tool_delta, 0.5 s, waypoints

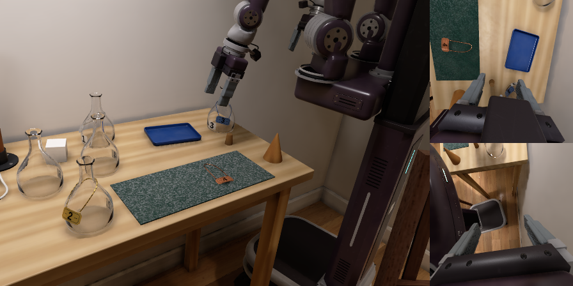R 350 250 1317, -28 91 -31, -67 5 74, 94. L 36 324 937, -26 97 -2, -47 -11 88, 69. Base. Camera 477, 4 45 89, 100 -10 0

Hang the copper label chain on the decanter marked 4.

R501500500500500500500 L548381581510514491500 B500500500
